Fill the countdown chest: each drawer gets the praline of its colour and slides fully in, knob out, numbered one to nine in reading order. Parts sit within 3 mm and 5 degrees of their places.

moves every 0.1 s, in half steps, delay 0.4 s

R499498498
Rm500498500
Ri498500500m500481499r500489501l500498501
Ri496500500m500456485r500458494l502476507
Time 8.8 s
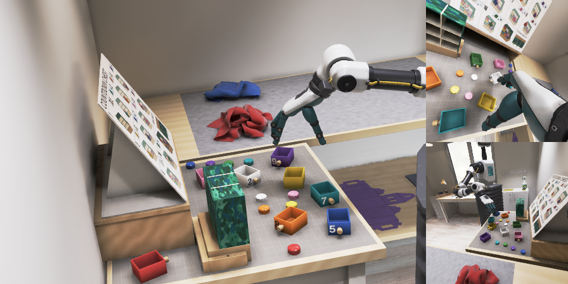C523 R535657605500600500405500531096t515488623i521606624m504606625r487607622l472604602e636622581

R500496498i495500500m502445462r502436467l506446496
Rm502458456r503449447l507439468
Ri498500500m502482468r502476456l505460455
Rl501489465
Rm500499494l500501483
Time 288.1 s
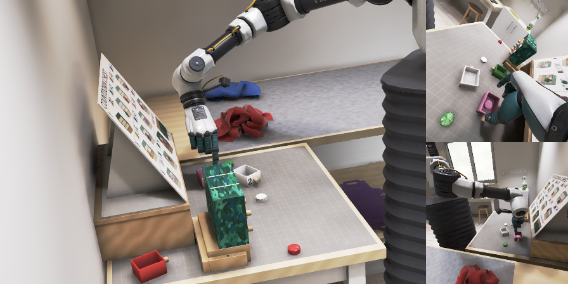C523 R477673630500600500527500404047t515504624i515590625m506544574r490540566l479539560e533591684

R502524499501502502500
hold
hold
R502496500
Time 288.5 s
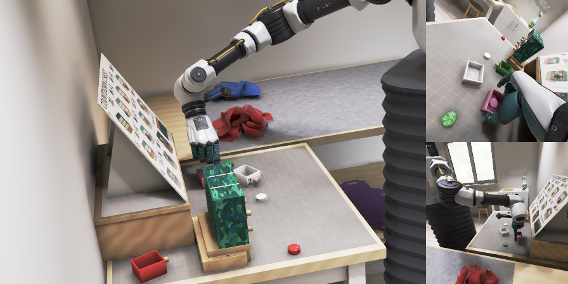C523 R478682630501600500527500404047t515504624i515590625m506544574r490540566l479539560e536603681

Rt500504500i500495500
hold
Rt500504500i500495500
Rt500504500i500495500
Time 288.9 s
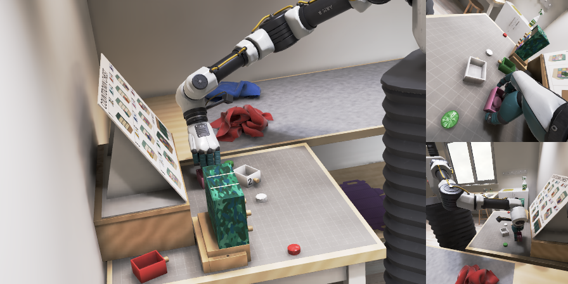C523 R478684630500600500526500403047t515504624i515590625m506544574r490540566l479539560e536604681

Rt500504500i500495500
Rt500499500i500499500
Rt500505500i500494500r500500499l500500499
Rt501512499i501488499m500500497r500500497l500500497
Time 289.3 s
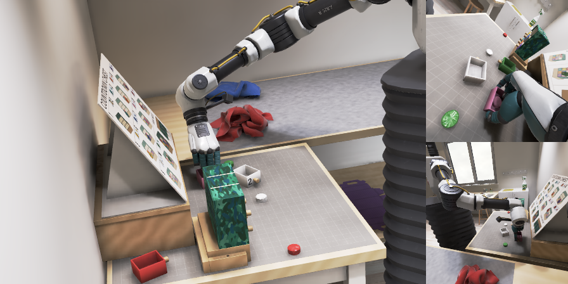C523 R478684630500600500526500403040t515508624i515583625m506544574r490540566l479539560e536604681

Rt501518498i502483498l501500497
Rm500500497r500500497
Rt501519498i502481498m500500497r500500497l501501498
Rm500500497l501501498
Rm500500497r500500497l500500498
Rm500500497r500500497l500500498
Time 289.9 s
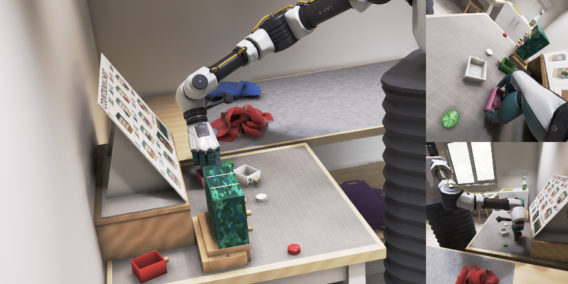C523 R478684630500600500526500403037t515511624i516581625m506544571r490540562l479539557e536604681

R502492499
R502484499i501482497m500500497r500501498l500501498
R502468499
R503450497
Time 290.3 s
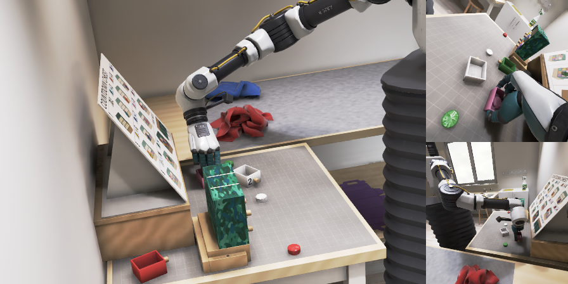C523 R478684630500600500526500403037t515511624i516581626m507544567r490540560l479540554e536604681

R505442489498502500500m500501498r499501499l500501499
R506444475498506500500
R510460459500510498500
R514478446500514498500t502519498r500501499l500500499
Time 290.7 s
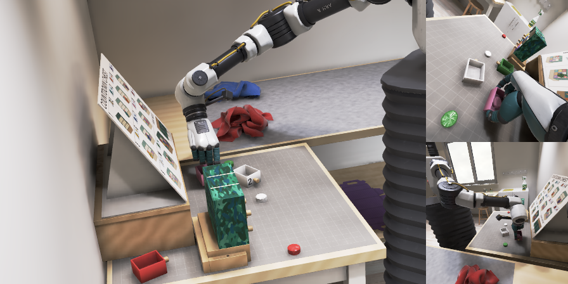C523 R478679629500600501526501403037t515510624i515581625m507544564r491541558l479541552e535598683

R515492440500518500500
R517496440500518500500
R522496446500518500500
R528496453500518502500
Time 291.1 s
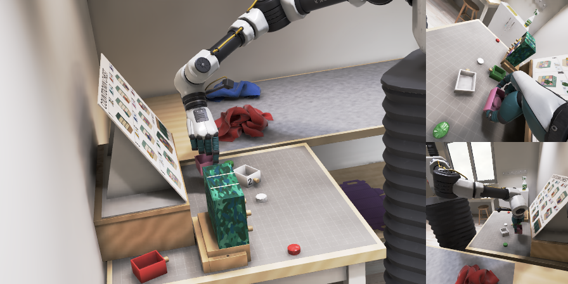C523 R479671622501600500520500402037t515510624i515581625m507545563r490542557l478542552e533590684

R533498461500518502500
R533498467500516500500
R533498469500516500500
R533496469500516500500
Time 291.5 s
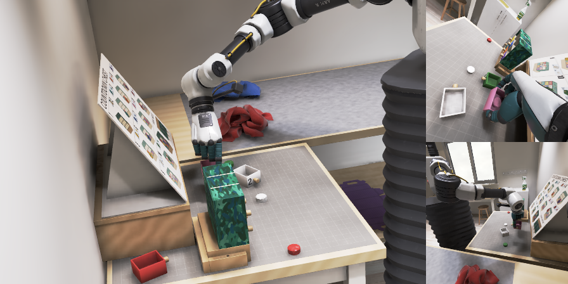C523 R483671611501600500506500400038t516510624i515581625m507545563r490542556l478541551e534594685

R533496469500516502500
R532498471498516501500
R532498471498516500500
R535498470500516500500
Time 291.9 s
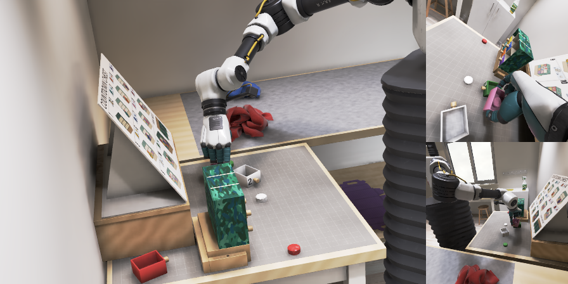C523 R490671604500600500494501400038t516510624i515581625m507545563r490542556l478541551e535593686

R536496472500516500500
R539496477500516500500
R543498484500516500500
R548498489500516500500
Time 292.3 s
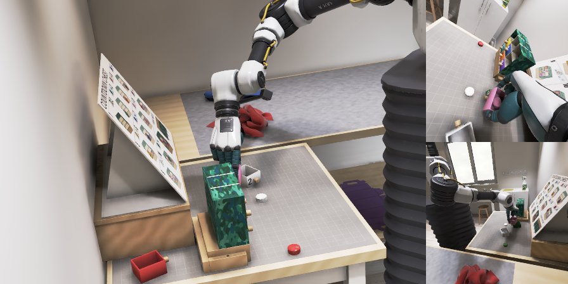C523 R495671599500600500484500401038t516510624i515581625m507545563r490542556l478541551e539599687

R551498494500514500500
R552498497500514500500
R544498497502514500500
R534498496502510500500
